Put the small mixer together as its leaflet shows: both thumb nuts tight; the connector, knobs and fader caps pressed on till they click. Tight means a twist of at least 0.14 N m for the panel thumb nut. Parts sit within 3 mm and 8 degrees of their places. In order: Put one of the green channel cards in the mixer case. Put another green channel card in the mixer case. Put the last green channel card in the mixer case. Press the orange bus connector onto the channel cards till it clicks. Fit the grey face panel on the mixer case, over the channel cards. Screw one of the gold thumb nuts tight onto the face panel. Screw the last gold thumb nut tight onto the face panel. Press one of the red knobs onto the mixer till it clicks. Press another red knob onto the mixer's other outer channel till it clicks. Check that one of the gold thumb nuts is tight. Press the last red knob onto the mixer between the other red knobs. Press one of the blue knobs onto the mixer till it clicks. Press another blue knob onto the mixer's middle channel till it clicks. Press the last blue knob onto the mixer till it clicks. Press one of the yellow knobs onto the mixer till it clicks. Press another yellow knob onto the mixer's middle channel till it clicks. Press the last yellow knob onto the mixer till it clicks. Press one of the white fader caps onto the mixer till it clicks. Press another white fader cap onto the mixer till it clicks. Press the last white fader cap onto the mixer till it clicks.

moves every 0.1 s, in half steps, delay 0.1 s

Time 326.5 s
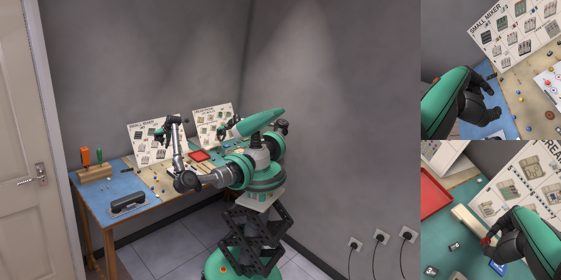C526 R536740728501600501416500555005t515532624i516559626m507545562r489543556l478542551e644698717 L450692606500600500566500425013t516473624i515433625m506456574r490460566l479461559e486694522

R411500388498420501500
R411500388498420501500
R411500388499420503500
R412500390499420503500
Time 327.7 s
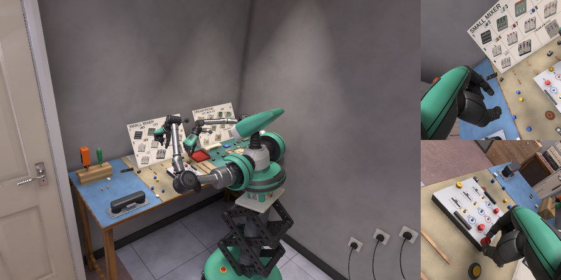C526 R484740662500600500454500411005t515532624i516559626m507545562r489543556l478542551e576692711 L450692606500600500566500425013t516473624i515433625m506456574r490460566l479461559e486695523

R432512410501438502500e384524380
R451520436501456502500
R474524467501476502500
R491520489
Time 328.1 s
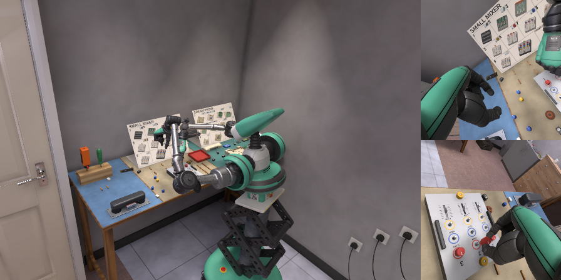C526 R472742645500600500492500400005t515532624i516559626m507545562r489543556l478542551e553697689 L450692605500600500566500425013t516473624i515433625m506456574r490460566l479461559e486694523

R498510501
hold
hold
hold
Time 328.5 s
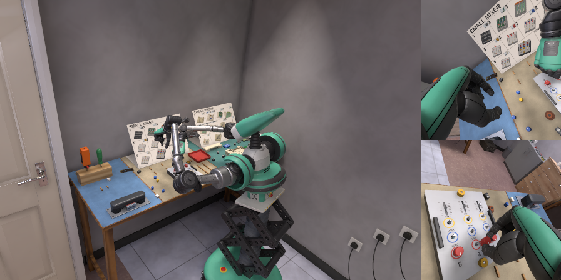C526 R471744645500600500493500400005t515532624i516559626m507545562r489543556l478542551e551699686 L450692606500600500566500425013t516473624i515433625m506456574r490460566l479461559e486694523

R504508502
R508516502500502500500
R507520503
R504516502
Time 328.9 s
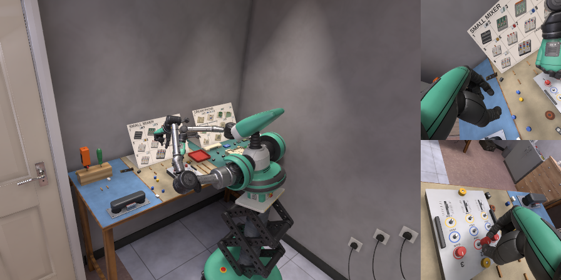C526 R472746645500600500493500400005t515532624i516559626m507545562r489543556l478542551e551700687 L450692606500600500566500425013t516473624i515433625m506456574r490460566l479461559e486694523

R500512500t502509498
R499506498
R498504497
R498504497
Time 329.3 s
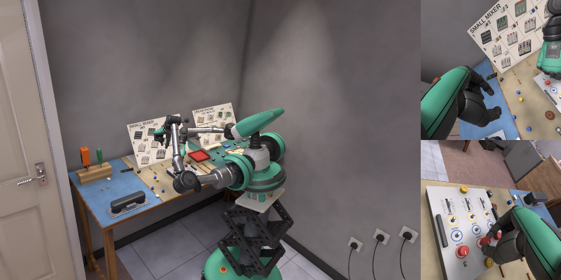C526 R472749645500600500492500400005t515533624i516560626m507545562r489543556l478542551e552701688 L450692606500600500566500425013t516473624i515433625m506456574r490460566l479461559e486694523

R499506498
R500504500
R500506500
R500506500
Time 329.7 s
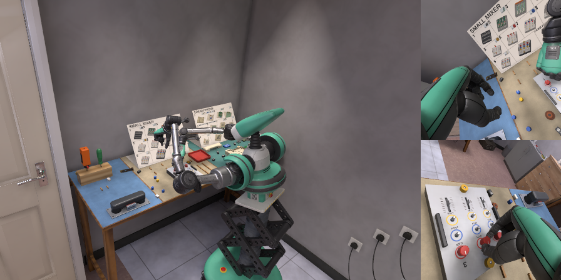C526 R472750645500600500492500400005t516533624i516560626m507545562r489543556l478542551e551702687 L450692606500600500566500425013t516473624i515433625m506456574r490460566l479461559e486694523

R502508499
R503506501
hold
R500500500
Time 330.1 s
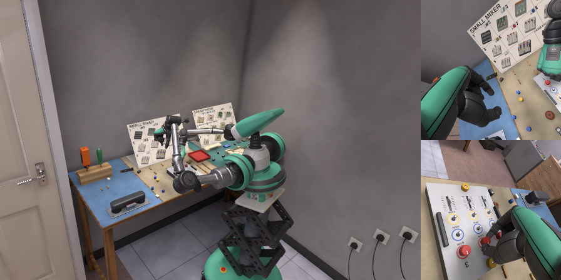C526 R472751645500600500492500400005t516533624i516560626m507545562r489543556l478542551e551703688 L450692606500600500566500425013t516473624i515433625m506456574r490460566l479461559e486694523

hold
hold
hold
Rt500504499i501495499
Rt500501500i500499500
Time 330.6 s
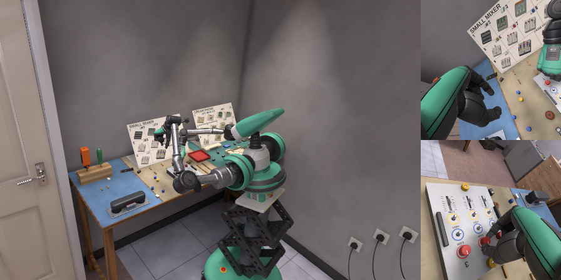C526 R472751645500600500492500400005t516533624i516560626m507545562r489543556l478542551e551703688 L450692606500600500566500425013t516473624i515433625m506456574r490460566l479461559e486694523

Rt500499500i500501500
Rt500498500i500501500
Rt500498500i500502500
Rt500497500i499503500
Rt500496500i499505500m500499504r500499504l500499501
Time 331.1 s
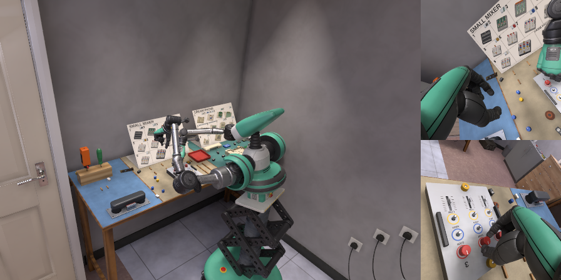C526 R472751645500600500492500400008t515530624i516562626m507545562r489543556l478542551e551703688 L450692606500600500566500425013t516473624i515433625m506456574r490460566l479461559e486694523

Rt500498500m500500505l501498505
Ri500502499m500499507r500498507l500499504
Rm500500503r500500504l500499503
Rm500500502r500500502l500500502
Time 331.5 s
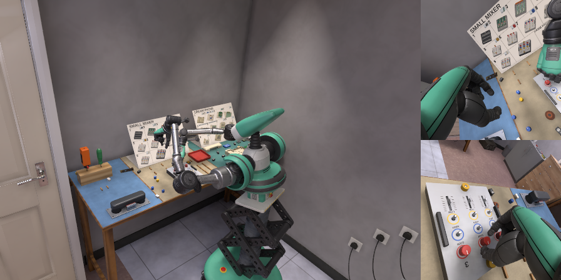C526 R472751645500600500492500400013t515527624i515566625m507544569r490541562l478540555e551703688 L450692606500600500566500425013t516473624i515433625m506456574r490460566l479461559e486694523

Rm500500502r500500502
Rl501500502
Rm499500502r500500502
R500496500m499500502r500500501l500500502
R500490500m500500502r500499501l500500502
R500484500m500500502
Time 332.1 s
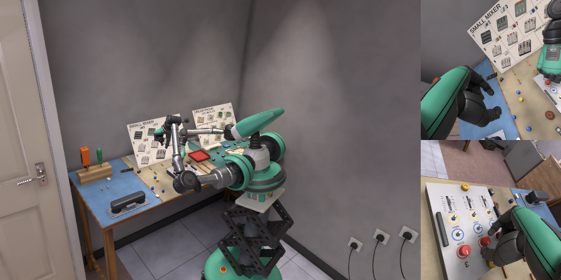C526 R472751645500600500492500400013t515527624i515567625m506544571r490541565l478539558e551703688 L450692606500600500566500425013t516473624i515433625m506456574r490460566l479461559e486694523

R502482499m500500502r500499501
R502486499
hold
hold
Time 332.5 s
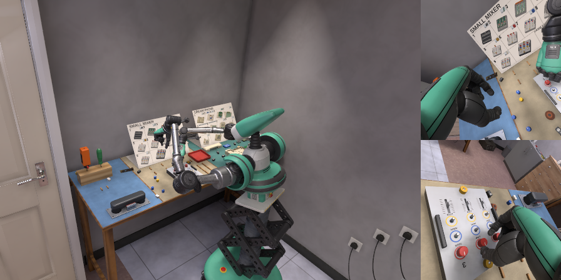C526 R472748645500600500492500400013t515527624i515567625m506544574r490540566l478539560e551701688 L450692606500600500566500425013t516473624i515433625m506456574r490460566l479461559e486694523

R500498500
hold
Rt500503500i500498500
Rt500505500i500496500
Rt500505500
Rt500505500i500496500
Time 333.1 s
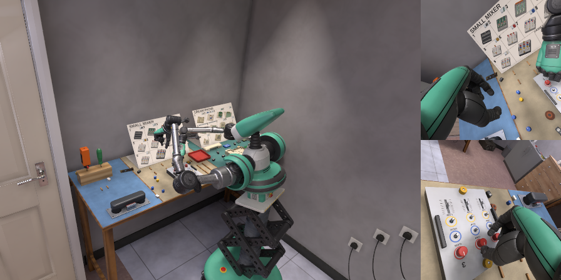C526 R472748645500600500492500400009t515530625i515565625m506544574r490540566l478539560e551701687 L450692606500600500566500425013t516473624i515433625m506456574r490460566l479461559e486694523

Rt500505500i501496500
Rt500505500i501496500
Rt500505500i501496500
Rt500505500i500496500
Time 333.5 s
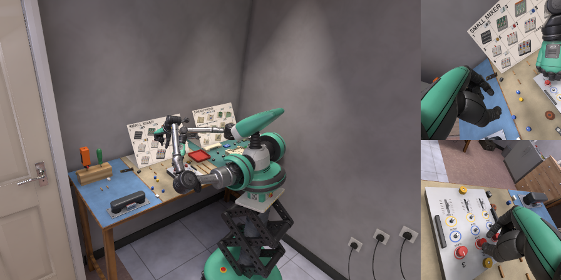C526 R472748645500600500492500400001t515536625i516560625m506544574r490540566l478539560e551701687 L450692606500600500566500425013t516473624i515433625m506456574r490460566l479461559e486694523

Rt500505500i500496500
Rt500504500i500496500
R501500502i500495500
R499502503i501495500
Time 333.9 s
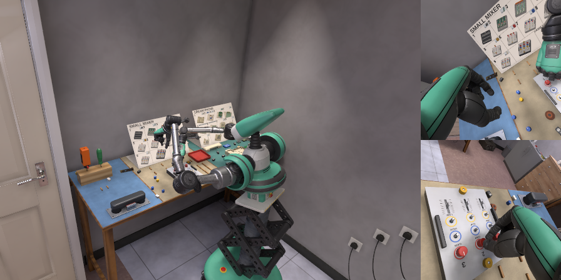C526 R472748645500600500492500400000t515542625i516555626m506544574r490540566l478539560e551701687 L450692606500600500566500425013t516473624i515433625m506456574r490460566l479461559e486694523

R499506503t500505498i501496498r500500499
R498510501t501510497i502491497m500500498r500501498l501500498
R500512500t500507498i500495498m500500497r500500497
R500512500t500508498i501493498m500500497r500500497l501500497
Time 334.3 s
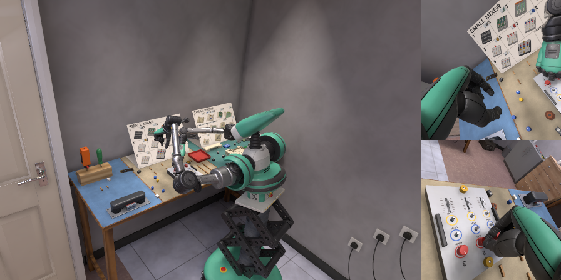C526 R472749645500600500492500400000t515542625i517553626m506544573r490540565l478539559e551702687 L450692606500600500566500425013t516473624i515433625m506456574r490460566l479461559e486694523

R501516502t500510497i501492497m500500497r500500497e501502502
R500522500t501511497i502491497m500500497r500500497l500500498e500504500
R500526500t501512496i502489496m500500497r500500497l500500498e500508500
R500526500t501513496i502488496m500500497l500501498e500510500
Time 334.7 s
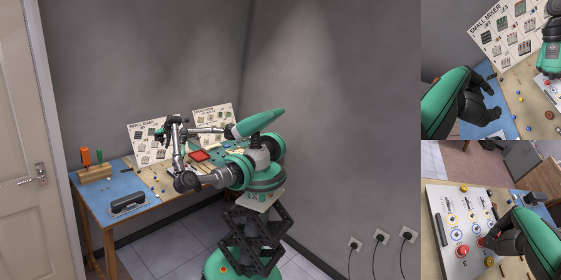C526 R472749645499600500492500400000t515543625i516554626m506544569r490540562l479540556e551701687 L450692606500600500566500425013t516473624i515433625m506456574r490460566l479461559e486694523

R500524500501500497500t501513495i502488495m500500497r500501497l501501498
R500518500m500500497l501501498
R500508500
R500500500m500501498r500501498l500501498
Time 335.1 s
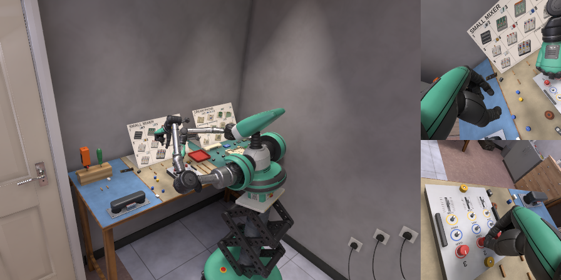C526 R472749645499600500492500400000t515543625i517554626m506544565r490541558l479541553e551701687 L450692606500600500566500425013t516473624i515433625m506456574r490460566l479461559e486694523

R501494502
R500490500
R500490500t501510497i501491497m500500499r500501499l500500499
R500492500t501506498i501493498m500499500r500501500l500499500
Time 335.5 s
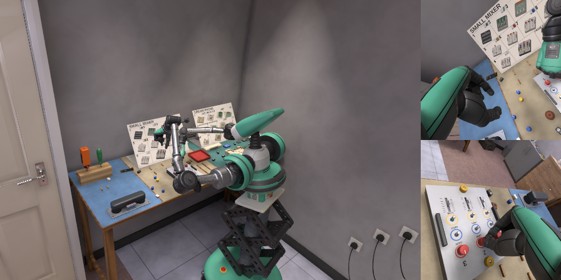C526 R472749646500600500492500400000t515544624i517553626m506545564r490542557l479542551e551701687 L450692606500600500566500425013t516473624i515433625m506456574r490460566l479461559e486694523

Rt501508497i501492497m500500501l500500501
Rt501509497i501490497m500500501
Rt501510496i501489496m500500499l500501500
Rt502511496i502488496m500500499
Rt502509496i502491496m501500500
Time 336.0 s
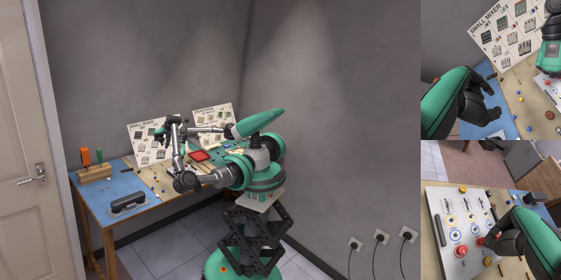C526 R471748646500600500492500400000t514543624i516553626m506545563r490542557l478542552e551701687 L450692606500600500566500425013t516473624i515433625m506456574r490460566l479461559e486694523

Rt501499499i500500499m500499505r500499504l500500501
Rt501488500i499511500m500497506l501498504
Rt500484500i498514500m499499509r500498507l501497507
hold
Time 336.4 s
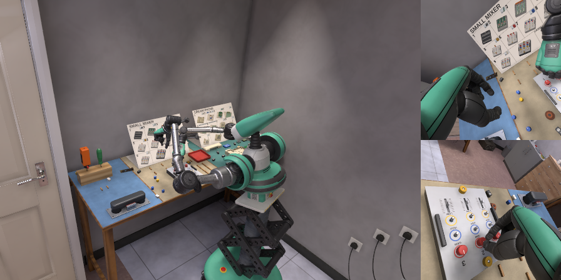C526 R471748646500600500492500400000t515537624i516558625m507543569r490541560l478541554e551701687 L450692606500600500566500425013t516473624i515433625m506456574r490460566l479461559e486694523

Rr500499505l500499504
Rt500498500r500500502
Rm500500501
R502504499
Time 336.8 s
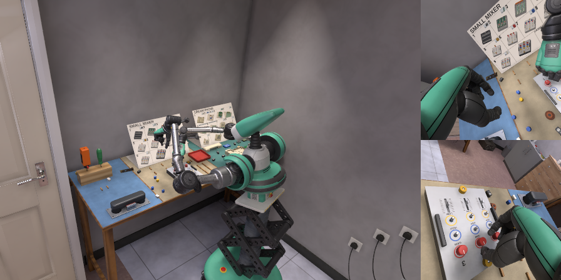C526 R471748646500600500492500400013t515527624i515567625m506543574r490540566l478539560e551701687 L450692606500600500566500425013t516473624i515433625m506456574r490460566l479461559e486694523

R503512501
R501520502
R501522502
R500516500
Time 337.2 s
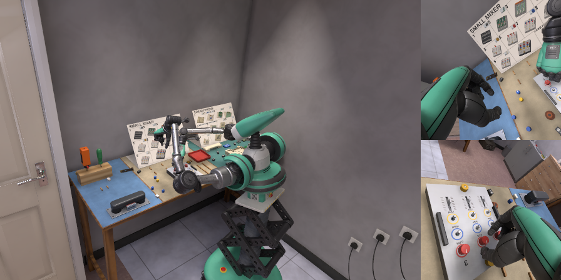C526 R472750646500600500492500400013t515527624i515567625m506543575r490540566l478539560e551702687 L450692606500600500566500425013t516473624i515433625m506456574r490460566l479461559e486694523

R502508499
hold
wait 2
Rt500505500i500496500
hold
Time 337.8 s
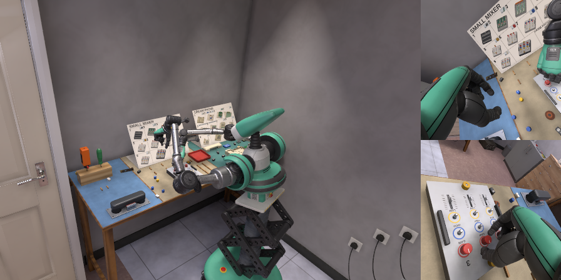C526 R472752646500600500492500400013t515527624i515567625m506543575r490540566l478539560e551703688 L450692606500600500566500425013t516473624i515433625m506456574r490460566l479461559e486694523

Ri500496500
Rt500504500i500496500
Ri500496500
Rt500504500i500497500
Rt500501499
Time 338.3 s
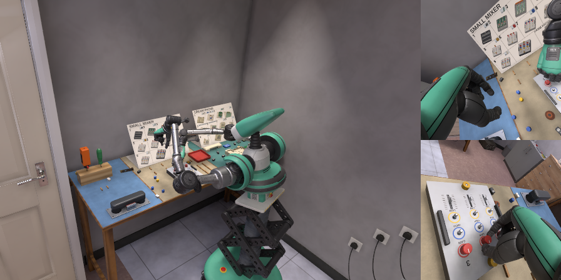C526 R472752646500600500492500400005t515533625i515562626m506543574r490540566l478539560e551703688 L450692606500600500566500425013t516473624i515433625m506456574r490460566l479461559e486694523

Rt501503499i501495499m500500498r500500498l500500498
R500498500i501494498m500500497r500500497l501500497
R500496500t500504499i501493498m500500497
R500494500t500505499i501494498m500500497r500501498l501501498
R501492502m500500497r500501498
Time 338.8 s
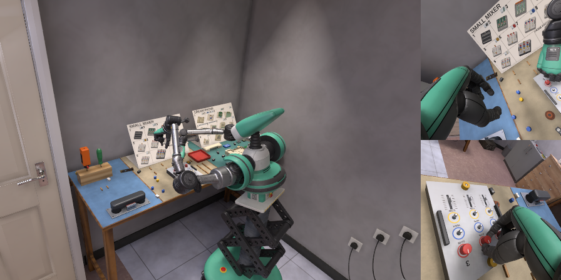C526 R472752645500600500492500400004t515533624i516561626m506544572r490540563l479539557e551703687 L450692606500600500566500425013t516473624i515433625m506456574r490460566l479461559e486694523

R501490502m500500497l500501498
Rt501506498r499501498
Ri501493498m500500498
Rr500501498l500500499
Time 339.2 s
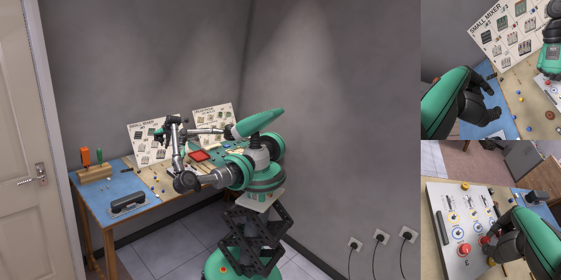C526 R472751646500600500492500400004t515533624i516561626m506544569r490541561l479540555e551703687 L450692606500600500566500425013t516473624i515433625m506456574r490460566l479461559e486694523

Rm500500498
Rt501504499i501495499m500500499r500500499 L501500502t499501500i500499500
Rt500501500i500498500m500500501r500500501 L498510504500506500500
Rt500499500i500501500m500500501l500500501 L492524510500514500500
Rt500499500 L482546516500528500500
